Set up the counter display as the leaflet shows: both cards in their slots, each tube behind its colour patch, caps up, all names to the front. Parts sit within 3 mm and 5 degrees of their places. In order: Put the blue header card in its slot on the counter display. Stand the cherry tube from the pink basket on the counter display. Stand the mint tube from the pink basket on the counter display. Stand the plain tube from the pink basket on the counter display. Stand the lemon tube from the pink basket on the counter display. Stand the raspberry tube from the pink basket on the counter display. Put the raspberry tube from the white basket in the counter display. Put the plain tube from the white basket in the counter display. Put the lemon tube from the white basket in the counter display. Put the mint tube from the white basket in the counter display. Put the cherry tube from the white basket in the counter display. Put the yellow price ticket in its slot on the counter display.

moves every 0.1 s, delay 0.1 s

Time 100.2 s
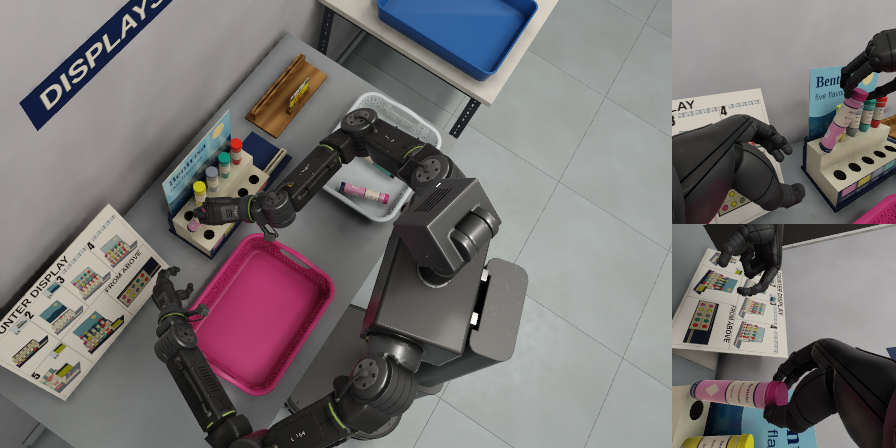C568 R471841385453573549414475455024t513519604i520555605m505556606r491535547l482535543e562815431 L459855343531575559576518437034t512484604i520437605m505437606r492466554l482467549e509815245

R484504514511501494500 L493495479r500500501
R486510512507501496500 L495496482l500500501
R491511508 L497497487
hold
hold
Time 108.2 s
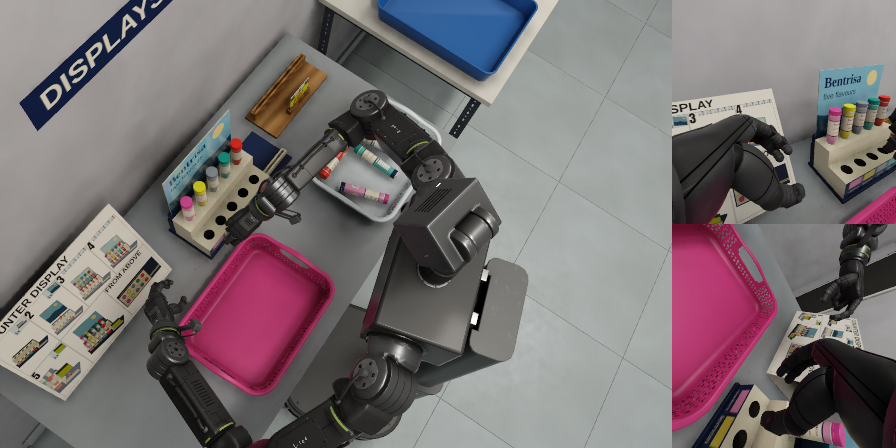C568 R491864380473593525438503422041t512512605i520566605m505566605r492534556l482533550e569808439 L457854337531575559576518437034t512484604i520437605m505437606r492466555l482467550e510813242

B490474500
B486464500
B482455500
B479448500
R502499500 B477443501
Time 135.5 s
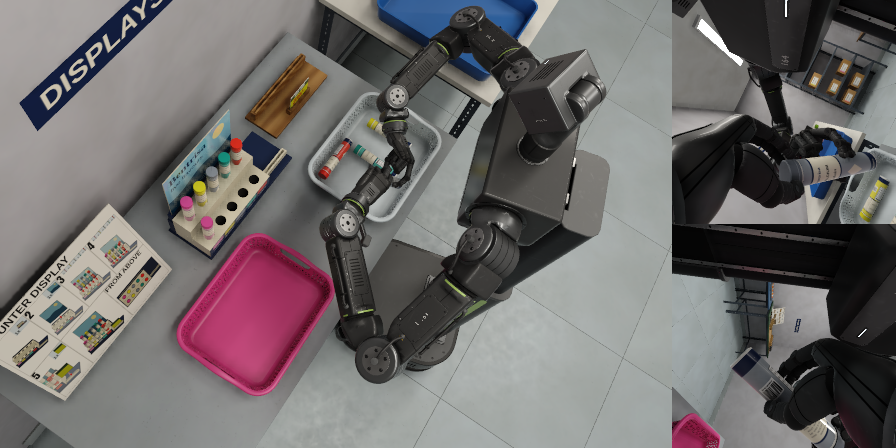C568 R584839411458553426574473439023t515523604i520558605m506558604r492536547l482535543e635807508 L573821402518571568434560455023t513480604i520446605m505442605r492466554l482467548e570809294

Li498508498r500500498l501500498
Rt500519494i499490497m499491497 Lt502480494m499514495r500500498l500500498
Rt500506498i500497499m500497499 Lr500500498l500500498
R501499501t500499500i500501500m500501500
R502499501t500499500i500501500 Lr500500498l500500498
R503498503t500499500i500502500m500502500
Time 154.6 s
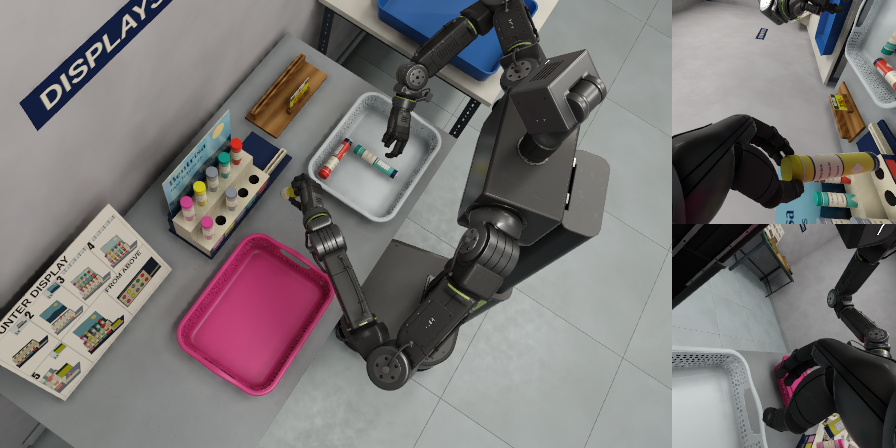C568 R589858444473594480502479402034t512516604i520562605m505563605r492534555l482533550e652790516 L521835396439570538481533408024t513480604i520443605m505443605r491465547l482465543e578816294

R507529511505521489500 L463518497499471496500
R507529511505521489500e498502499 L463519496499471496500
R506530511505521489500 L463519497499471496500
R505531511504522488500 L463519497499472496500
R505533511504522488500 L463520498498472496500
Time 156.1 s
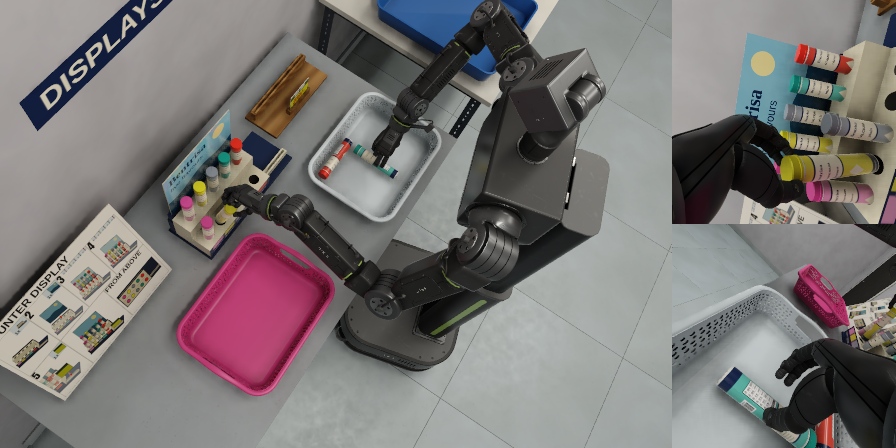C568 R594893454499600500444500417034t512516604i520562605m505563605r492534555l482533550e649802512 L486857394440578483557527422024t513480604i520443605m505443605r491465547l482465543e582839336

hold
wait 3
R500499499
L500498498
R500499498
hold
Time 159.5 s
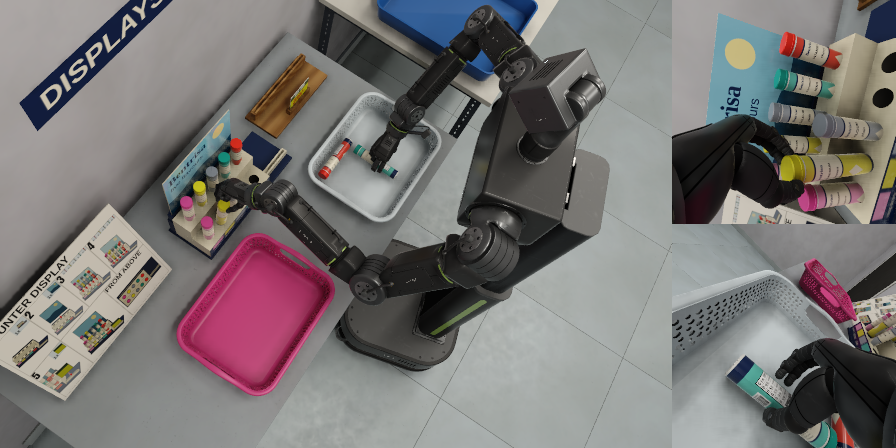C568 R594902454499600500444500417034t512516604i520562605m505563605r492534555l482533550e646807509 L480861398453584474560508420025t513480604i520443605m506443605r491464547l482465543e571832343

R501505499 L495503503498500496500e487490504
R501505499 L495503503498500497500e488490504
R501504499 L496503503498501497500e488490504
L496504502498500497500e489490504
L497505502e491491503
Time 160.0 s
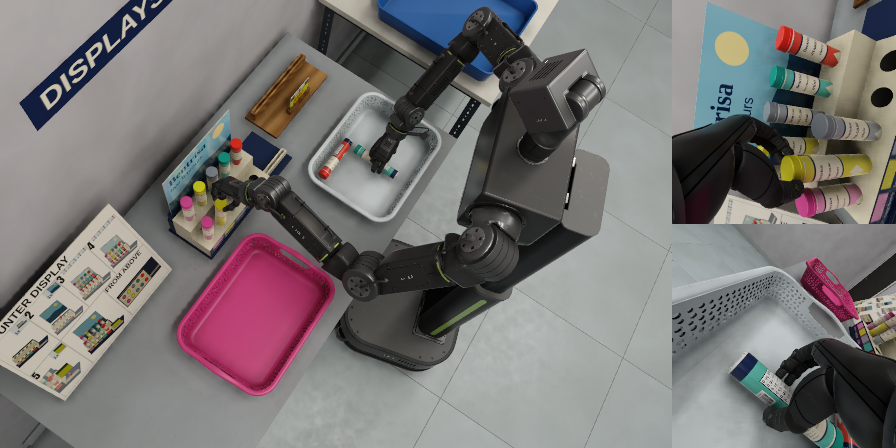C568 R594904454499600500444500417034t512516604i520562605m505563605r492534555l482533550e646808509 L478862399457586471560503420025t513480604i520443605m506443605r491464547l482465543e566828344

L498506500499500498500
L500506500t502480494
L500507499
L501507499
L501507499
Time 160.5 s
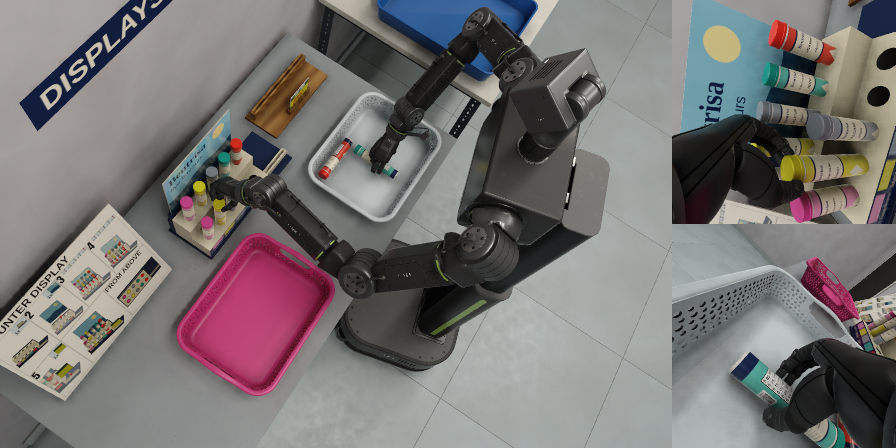C568 R594904454499600500444500417034t512516604i520562605m505563605r492534555l482533550e645808509 L477865399459586470560501420025t513480604i520443605m506443605r491464547l482465543e565827345

L501507499
L501507499
L501507499
L501507499
L501507499
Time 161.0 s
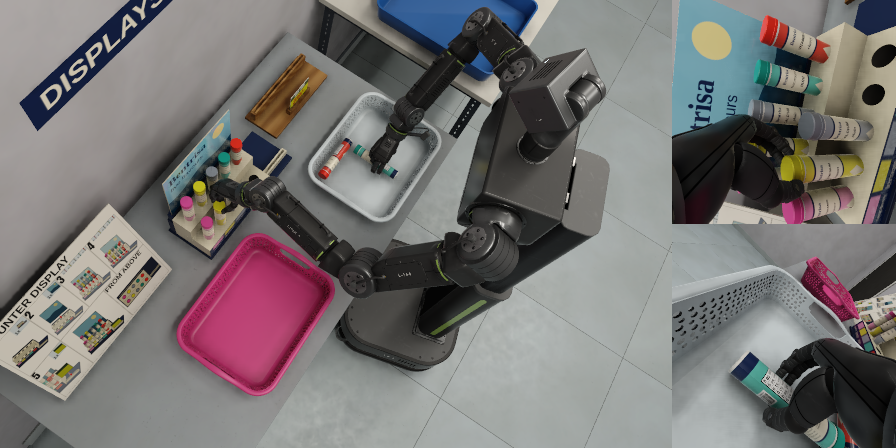C568 R594904454499600500444500417034t512516604i520562605m505563605r492534555l482533550e645808509 L477868399459586470560501420025t513480604i520443605m506443605r491464547l482465543e565827345

L501507499
L501507499
hold
hold
hold
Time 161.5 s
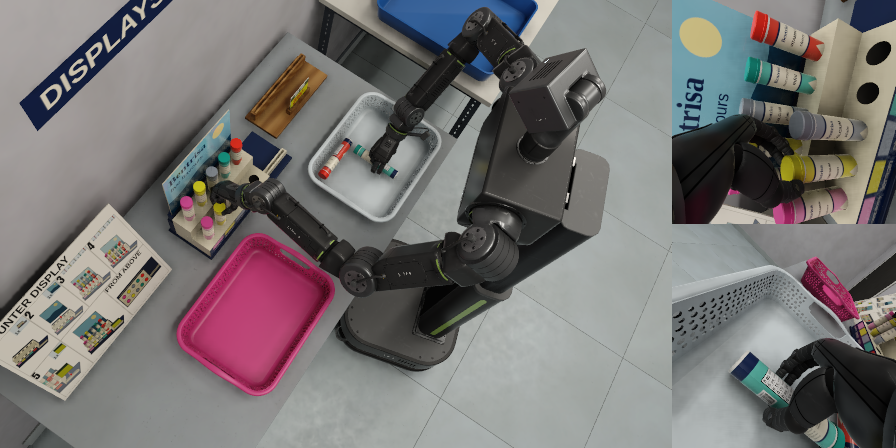C568 R594904454499600500444500417034t512516604i520562605m505563605r492534555l482533550e645808509 L477871400459586470560501420025t513480604i520443605m506443605r491464547l482465543e565827346

R500500499 Lt503479494i498510498m499510497
hold
Rt500503500i500497500m500496500 Lt502485496i499507498m499507497
Rt500509500i500491500m500491500 Lt500496499i500502499m500502499
Rt501504500i500499500m500498500 L501499499t500501500i500500499m501500500
Rt501512498i499495499m500496498r500500499l500500498 Lt500501500i500499500m501499500
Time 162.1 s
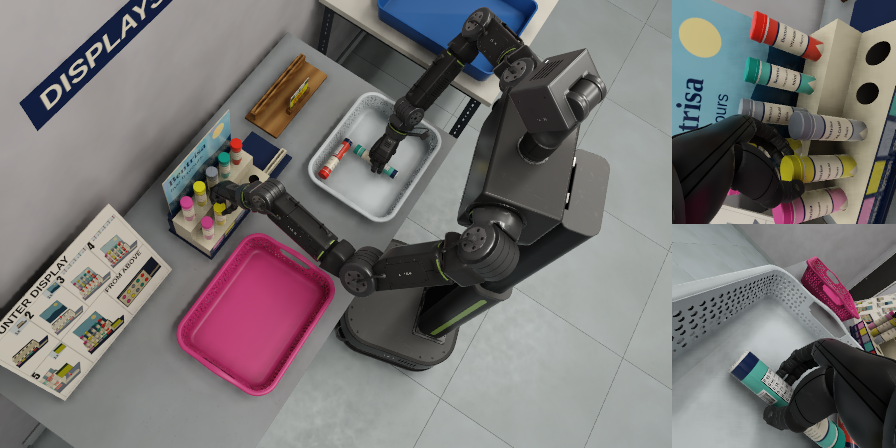C568 R594904454499600500444500417026t512520605i520558606m505558606r492534555l482533550e645808509 L477871400459586470560501420026t513481604i520442605m506442605r491464547l482465543e565827346

Rt502521493i498491497m500491496r500500497l501500498 L502495499t500501500i500498500m500498500
Rt502525491i498487496m500488495 L504485500t500502500i500497500m500498500
R501496498r500500498l501501498 L509473501501502500500t500506500i500494500m500493500r500500501l500500501
R501483498t502524491i499485496m500486495r500500498 L520463504504506498500t500510500i500489500m500489500r500501503l501502502
R501467498500498501500r500500498l500500498 L531457506507511496500t500510500i500489500m499489499r500503504l500501502
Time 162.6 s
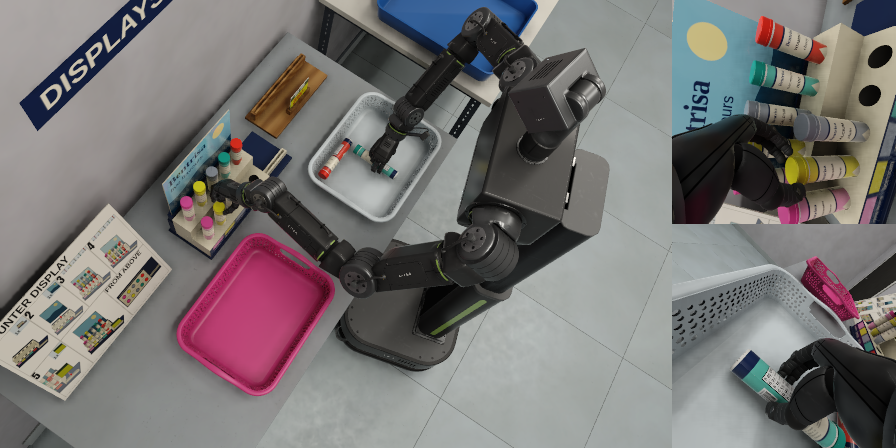C568 R594904454499600500444500417023t512523604i519558605m505558605r492534552l483533547e646807509 L479866400459586471559501419037t513486604i520437605m507436606r491464547l482465543e566828343

R501450496499495503500r500500498l500500498 L542456507509515495500t500506500r500502505l500501504
R500439494498491506500 L549459508511518494500m499497500l500501504
R500440491497486510500t503525491i498487496r500500498l500500498 L552463508512520493500l500500502
R500445489496483513500 L553466509512521492500r500500502l500500501
R499454488496480515500 L553468509512521492500l501500501
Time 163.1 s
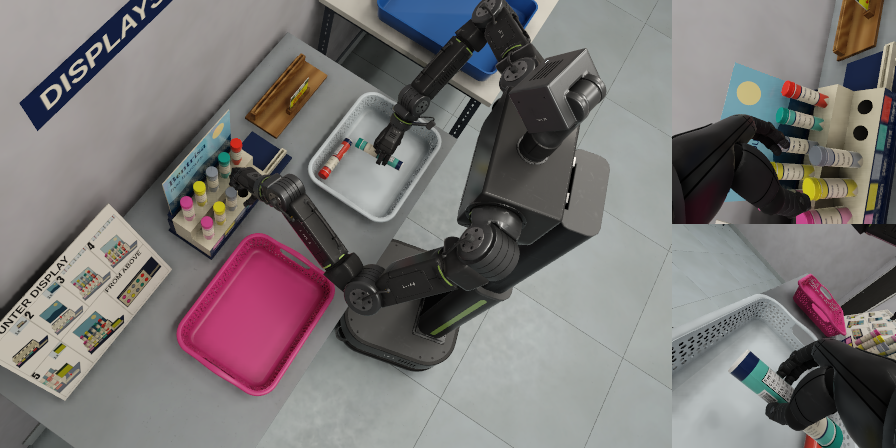C568 R593885453492600498452495412023t512522604i520557605m506558605r492534549l482533545e651796514 L495851404460591491542509410054t513494604i520427605m505427605r491466553l481467548e569830332

R499460488495479517500r499501499l500501499 L553469510512521492500r500500502l501501502
R498465488495479517500 L553471509513521492500l500500501
R498468488495479517500 L553472510513521492500l500500501
R498470488495479517500 L553473510513521492500
R498472488495478517500t504526490m498487495r500501499l500501499 L553473510513521492500
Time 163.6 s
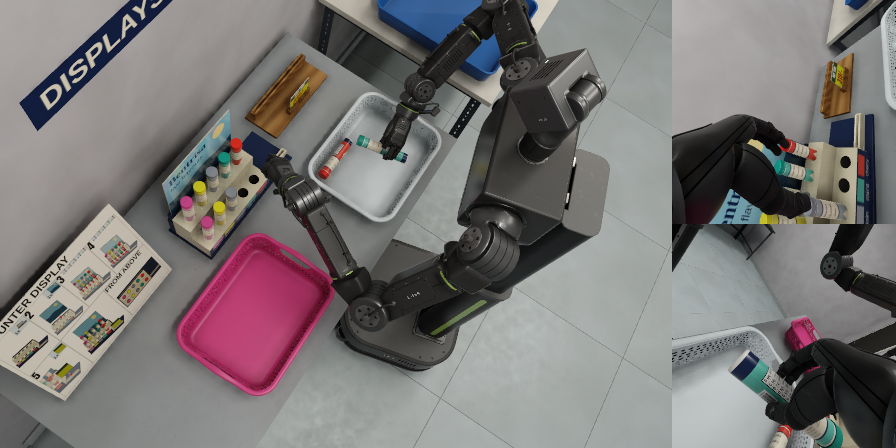C568 R592870449473596487480482404023t512522604i520557605m506558605r491534548l482534543e654790516 L515840410470594515517521404054t513494604i520427605m505427605r491466555l482467550e572831325

R498473488495478517500 L552473510513521492500
R498474488495479517500 L552474510513521492500
R497475488495479517500 L552475510513521492500
R497475489495479517500 L553475510513521492500e502500495
R497475489496479517500 L553476511513521492500e500498495
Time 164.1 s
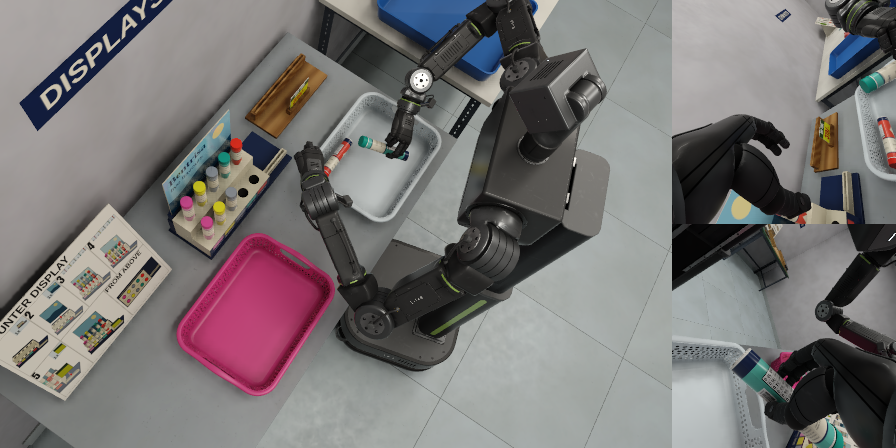C568 R591860444459587472513475404023t513522604i520557605m504557605r491535547l482535543e655790516 L535830415485592537494536407054t513494604i520427605m505427605r491466555l482467550e575832322

R497475489496479517500 L553477511513521492500
R496476489496479516500 L553479512513521492500
R496476489495479516500t501525490m500488495r500501500 L553482512512521493500
R495477490496480515500e488503500 L551486514511519493500
R495478490496482514500e487502500 L547492514510516494500
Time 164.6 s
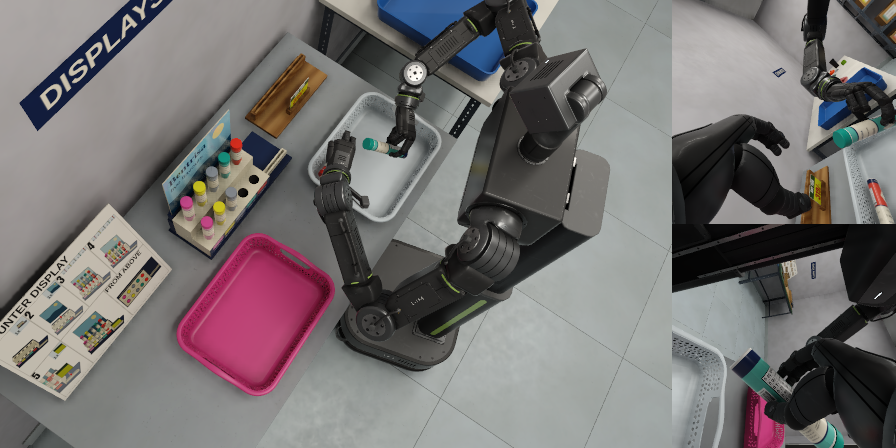C568 R589850440452575454544476414023t513522604i520557605m505557605r492536547l482535543e653791516 L556822420506585552474552419054t513494604i520427605m505427605r491466555l482467550e576833323

R493479490497486512500 L539502514507512495500
R493481490497489509500 L530509513505508497500
R494486492 L520510509
R497492495499496503500
hold
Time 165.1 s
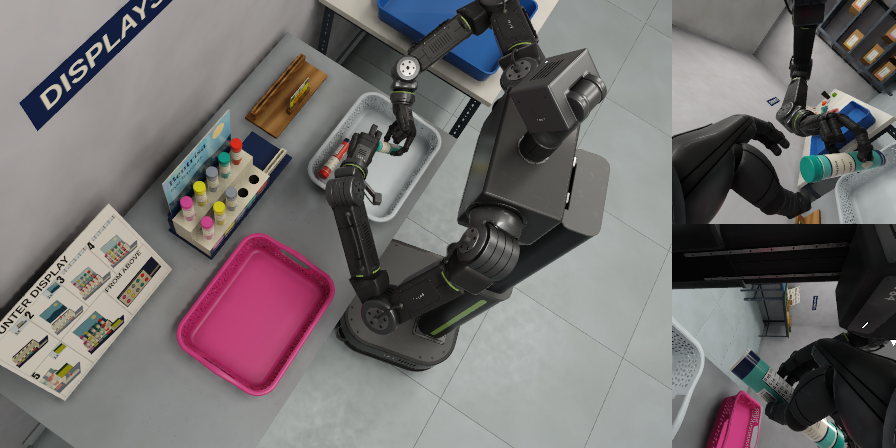C568 R586843436451566443561479424023t513522604i520557605m505557605r492536547l482535543e649792516 L569823426517580557466559427054t513494604i520427605m505427605r491466555l482467550e580836326

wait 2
R501499499
Lt500499500i500502500
L502502500t500493500i500507500m500506500
L505507501500499498500t500488500i500512500m500512500
L507510503t500488500i500512500m500512500
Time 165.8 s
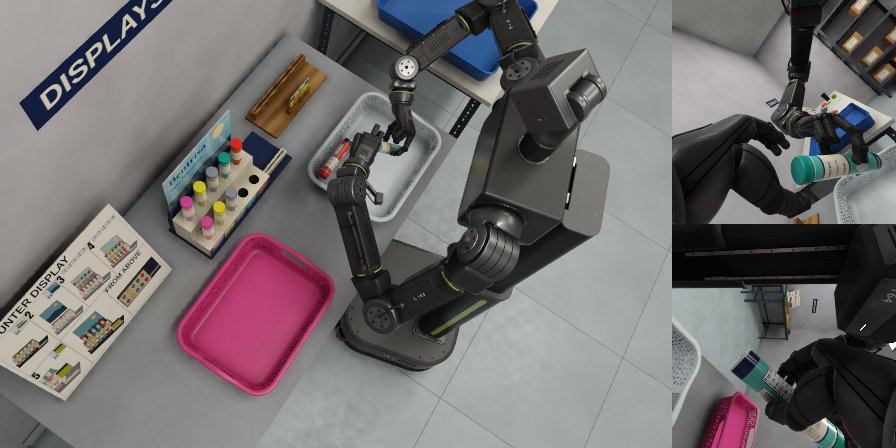C568 R586842436451566442562480424023t513522604i520557605m505557605r492536547l482535543e649792516 L569824426517580558466560427046t513490604i520432605m505431605r491466555l482467550e581836326

L508510503500499498500t500489500i500512500m500512500
L507507502t500490500i500510500m500511500
L505504500500500499500t500499500i499500500m500501500
Lt501492498i499501499m500503498r500500499
Lt502484495i499504498m500506496r500500498l501500498
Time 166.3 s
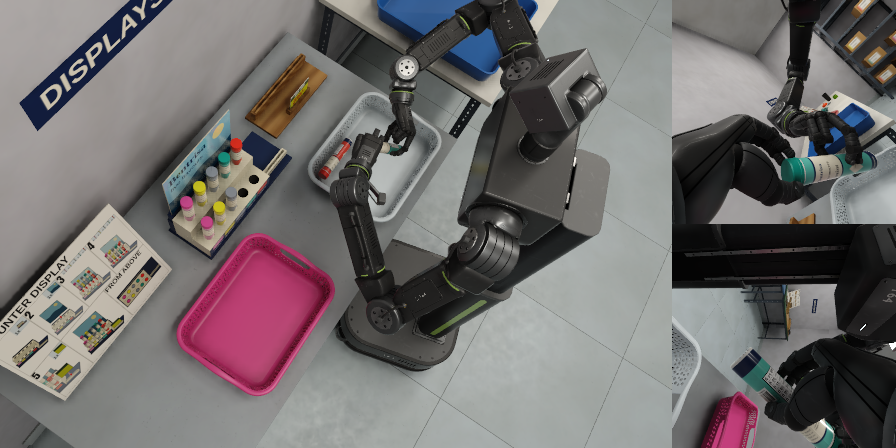C568 R586842436451566442562479424023t513522604i520557605m505557605r492536547l482535543e649792516 L572826428519580558468560427027t512482605i520443605m505442606r491466555l482467550e583838326

L501500499t503480494i499508498m500510496r500500497
Rt500525491 Ll501500498
Lt502481494i499510498m499513496r500500498l501500498
Lr500500498
Rm500489496 Lr500500498l500500498
Rt500512497i499494499m500495498
R501498499t500499500i500501500m499500500 Lt502480494m500511496r500500498l500500498
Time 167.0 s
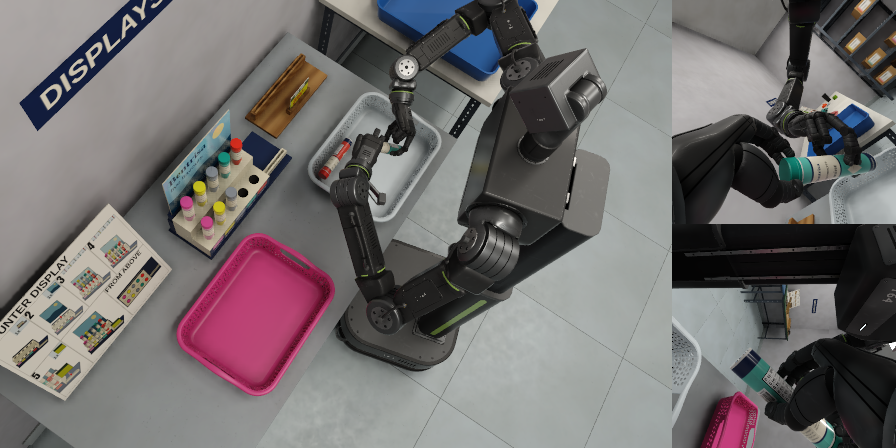C568 R586842436451566442562479424023t513521604i520557605m505557605r492536547l482535543e649792516 L572827428519579558468561427024t513480604i521445605m505442605r492467551l482467546e583838326

Rm500501500
R501498500t500499500i500502500m500502500
R504495503t500499500i500502500m500502500 Lr500499498l500499499
R509489509501500500500t500498500i500503500m500503500
R510489515504499499500t500496500 L495503496499498501500
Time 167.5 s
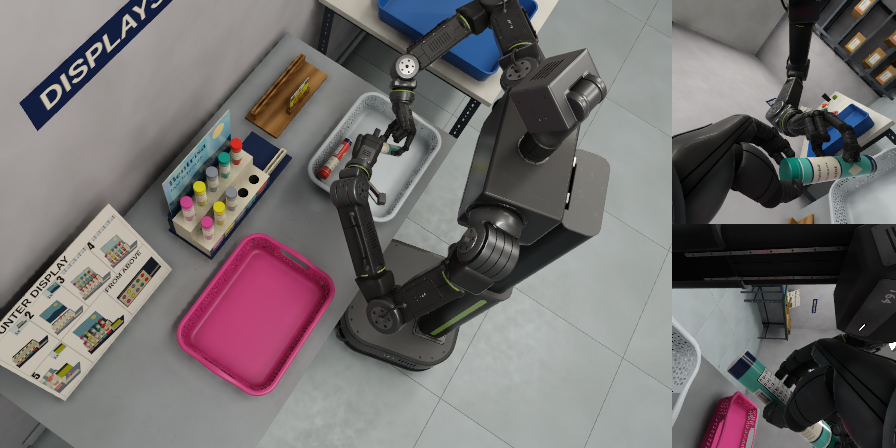C568 R587841437451566443562480424030t513518605i520561605m505560605r492536547l482535543e650790516 L572827428519580557468560427024t513480604i521445605m505442605r492466548l482466544e583838326

R507494520509497497500t500498500m500502500 L486508491498494503500
R500504521513496496500t500498500r500499503l500499503 L475513488496490505500
R492514519517495495500 L465516486495485508500
R487521516519495495500t499500500r500497504l501498505 L459516487493481510500
R484526514520494494500r500499504l500500503 L456515489493479512500
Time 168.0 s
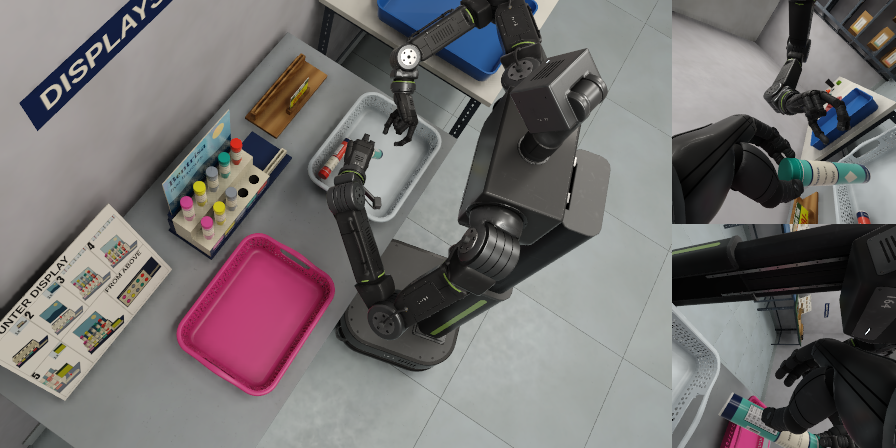C568 R587843445457576452565489425034t513516604i520562605m505562605r492534550l482534546e649788516 L562832424506583555475555420023t513480604i521445605m505442605r492466548l482466544e583837322

R483528512520494494500r500500504l500500502 L456514490492478512500
R482530511520495494500m501500500l500500501 L457513491492478513500e503502500
R482530510520495495500r500500502l500500501 L457513491492477513500
R482532510520495495500e462511491 L456513491492477513500
R481532510520494495500r500500501l500500501 L456513492492477513500
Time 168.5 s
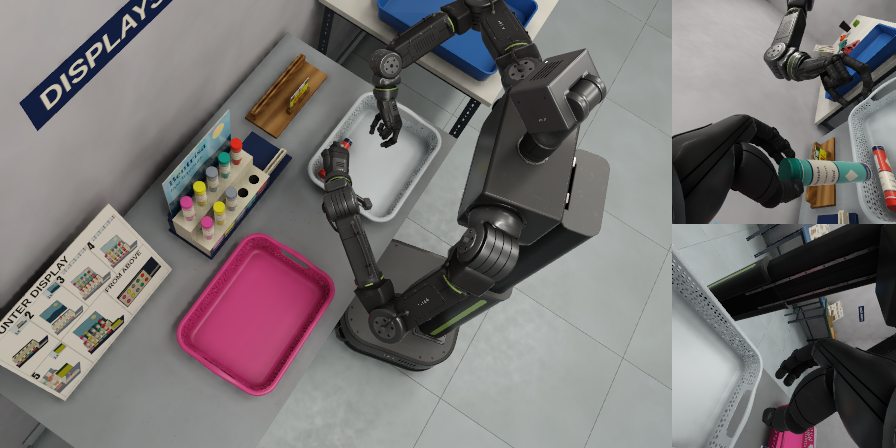C568 R580855450466589470570503429034t512516604i520562605m506562605r492534555l482534549e637794514 L544838420478588543492542410023t513480604i521445605m505442605r492466548l482466544e584837322

R481533509520494494500l501499501 L456513492492477513500
R480534509521494494500l501499501 L456514493492477513500
R480535509521495495500e458508483 L456514493492477513500
R480537509520495495500e454502481 L455515494491477513500
R480539509520494495500e452499478 L455515494491477513500
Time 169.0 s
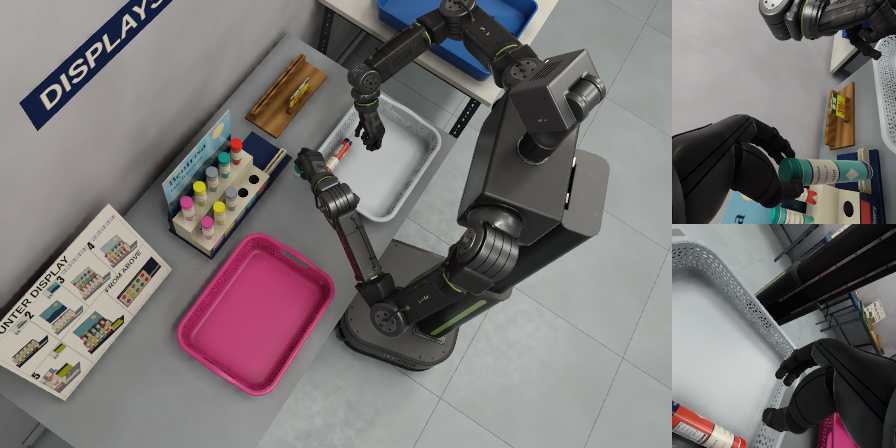C568 R572869455475596492576515437034t512516604i520562605m506562605r492534555l482533550e621797508 L526843417454586523514533406023t513480604i521445605m505442606r492466548l482466544e586839327

R481541509519495495500e455503475 L455516495492477512500
R482541509517495496500e460508473 L456517495492478512500
R485540507513496497500e466508474 L458518497492479512500e497502525
R488537506510497498500e473509477 L461519499493482511500e492499522
R492533505e481510480 L466520501495486509500e486495515
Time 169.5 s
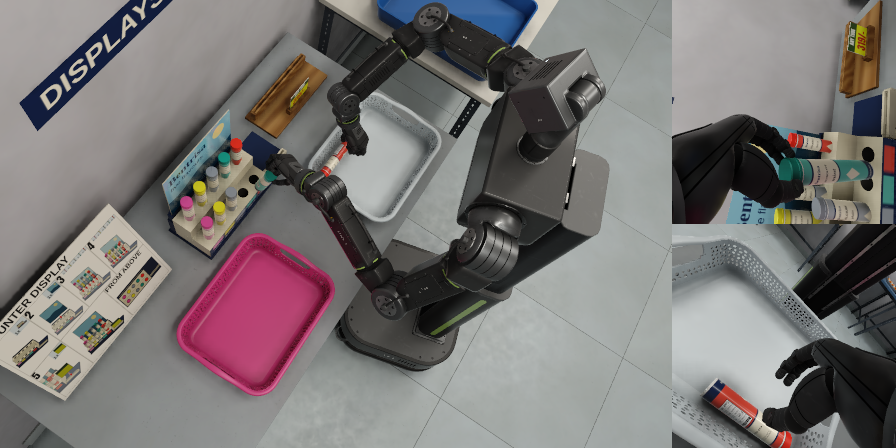C568 R565885459480597511581522446034t512516604i520562605m506562605r492534555l482533550e606800498 L508851415439579499536526410023t513480604i521445605m505442606r492466548l482466544e586841337

R495528503 L473521504497490506500e484493511
R497521502 L482517504498494504500e486493506
L491511503
hold
hold
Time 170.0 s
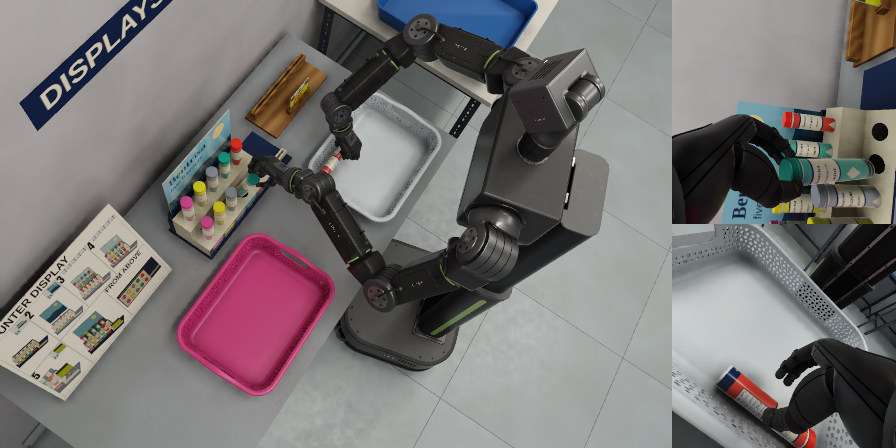C568 R563893460481597513582524447034t512516604i520562605m506562605r492534555l482533550e603803494 L500857415435576490542525413023t513480604i521445605m505442606r492466548l482466544e582839340

hold
hold
R501500499
R500502500 L501500500500502499500
R500504500 L501501500501504499500
R500505500 L502502501501505498500
